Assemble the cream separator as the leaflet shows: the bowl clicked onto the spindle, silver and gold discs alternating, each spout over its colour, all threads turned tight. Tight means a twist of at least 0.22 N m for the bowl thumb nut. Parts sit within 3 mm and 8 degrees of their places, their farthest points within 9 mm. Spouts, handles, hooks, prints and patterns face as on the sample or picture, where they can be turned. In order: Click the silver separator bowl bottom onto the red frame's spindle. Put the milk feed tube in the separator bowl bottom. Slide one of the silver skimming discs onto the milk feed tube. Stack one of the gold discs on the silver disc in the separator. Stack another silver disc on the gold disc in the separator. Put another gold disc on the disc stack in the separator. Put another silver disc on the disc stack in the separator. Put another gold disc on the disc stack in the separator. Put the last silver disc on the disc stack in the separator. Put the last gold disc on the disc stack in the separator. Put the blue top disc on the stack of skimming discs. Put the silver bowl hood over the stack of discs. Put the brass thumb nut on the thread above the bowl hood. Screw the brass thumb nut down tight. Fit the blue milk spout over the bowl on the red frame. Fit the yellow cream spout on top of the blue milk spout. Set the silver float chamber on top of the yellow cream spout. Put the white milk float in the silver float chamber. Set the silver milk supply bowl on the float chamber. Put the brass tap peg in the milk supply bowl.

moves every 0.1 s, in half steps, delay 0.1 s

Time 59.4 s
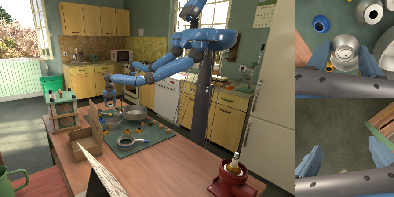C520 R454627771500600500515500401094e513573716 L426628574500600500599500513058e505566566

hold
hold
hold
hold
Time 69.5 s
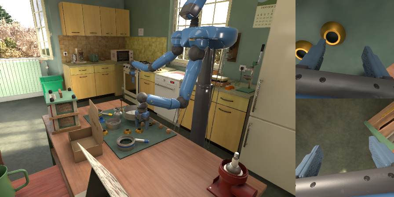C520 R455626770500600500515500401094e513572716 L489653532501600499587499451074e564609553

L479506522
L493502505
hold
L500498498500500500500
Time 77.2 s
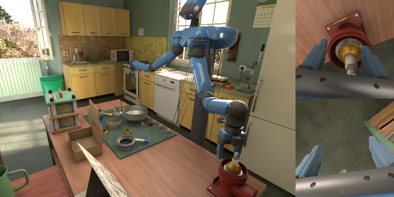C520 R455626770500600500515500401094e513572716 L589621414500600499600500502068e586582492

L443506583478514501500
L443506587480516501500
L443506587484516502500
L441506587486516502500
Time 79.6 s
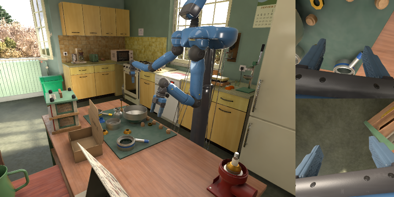C520 R455626770500600500515500401094e513572716 L513626536478597492558506419074e592611561

L445504598506524501500
L447506598506524501500
L447506598504524499500
L447504598504522497500
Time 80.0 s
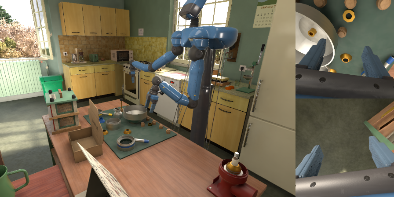C520 R455626770500600500515500401094e513572716 L500628560477597500539509409074e581611559

L447504600502520496500
L449506598502520496500
L451506599501520494500
L451504599501518492500
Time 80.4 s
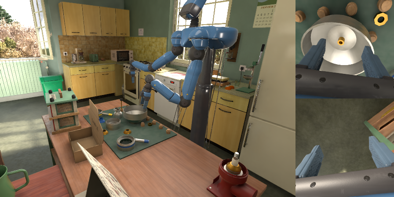C520 R455626770500600500515500401094e513572716 L490629579480598504527509404074e570610562

L451504599499516490500
L451506597497516490500
L454508595496516485500
L456512595494514483500
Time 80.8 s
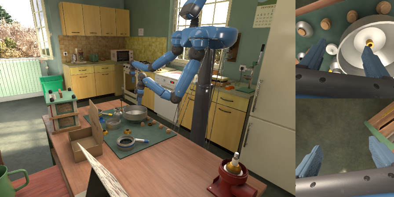C520 R455626770500600500515500401094e513572716 L480630601488599504515506401074e554605571

L459530587494512485500
L462552578495510489500
L465568570499510496500
L468572564500510500500
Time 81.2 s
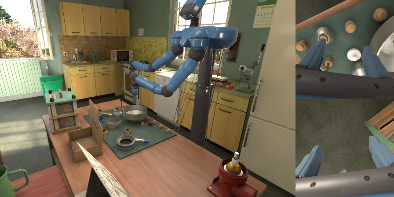C520 R455626770500600500515500401094e513572716 L470637620500600500506500400074e539595583

L475562551
L481546538502504502500
L489526521
hold
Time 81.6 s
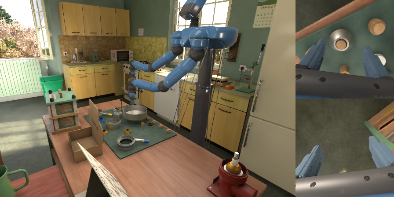C520 R455626770500600500515500401094e513572716 L465651631501600499501499400074e533588590

L500500500
hold
L500502500
L500516500
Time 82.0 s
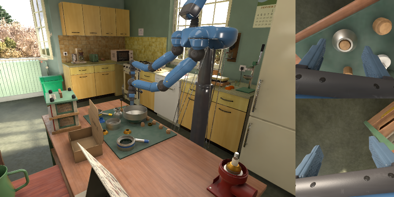C520 R455626770500600500515500401094e513572716 L464651632500600500500500400074e532588590

L500532500
L500536498
L500532498
L500520500
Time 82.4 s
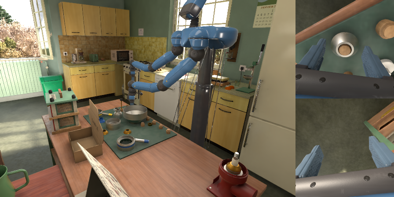C520 R455626770500600500515500401094e513572716 L464657632500600500500500400074e532587591

hold
hold
L500498500500500500476
hold
hold
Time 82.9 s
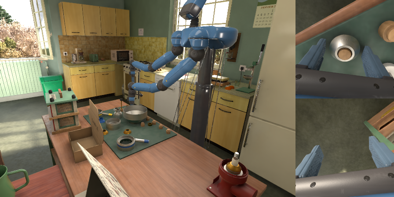C520 R455626770500600500515500401094e513572716 L464660632500600500500500400074e531587591

hold
hold
hold
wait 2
L502472498
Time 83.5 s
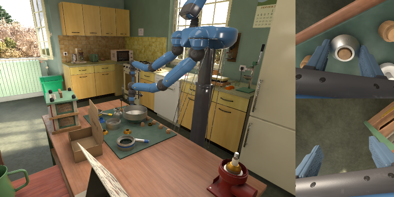C520 R455626770500600500515500401094e513572716 L464660632500600500500500400059e531587591

L503444494
L507426479500498500500
L513416459500496498500
L519414444500494498500
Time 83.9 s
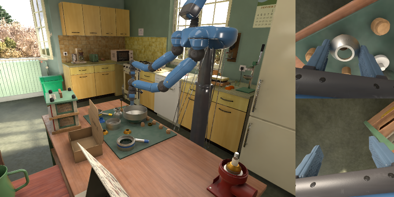C520 R455626770500600500515500401094e513572716 L465647629499600500502500400059e535591587

L521420432500492500500
L522432422501490506500
L525446416504490513500
L528466409506488517500
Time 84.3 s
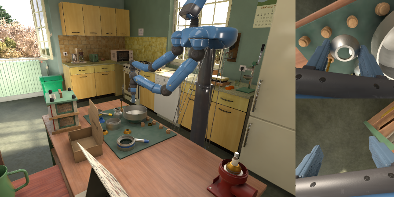C520 R455626770500600500515500401094e513571716 L470630614496600502508503400059e542598578

L531482401506486517500
L533490397504486515500
L535490398502486514500
L535490398500484512500
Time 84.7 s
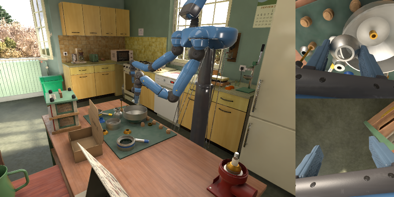C520 R455626770500600500515500401094e513571716 L477626592483598506517509402059e556606567

L535490398501482510500
L537490398499482508500
L539490398497482508500
L541490396497480508500
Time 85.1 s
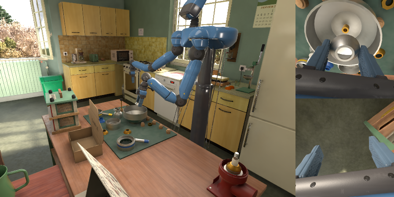C520 R455626770500600500515500401094e513571716 L484624572475597504528511405059e566609561

L543490397497478506500
L543490397495478505500
L543490399494476503500
L545490399494476503500
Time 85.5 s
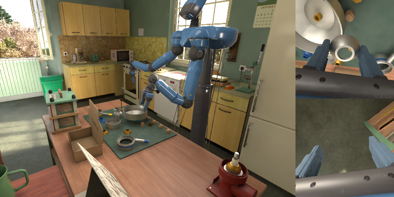C520 R455626770500600500515500401094e513571716 L493621550470595498542511410059e576611558

L547490397494476503500
L549490397494474501500
L551490398494472501500
L551490400494472501500
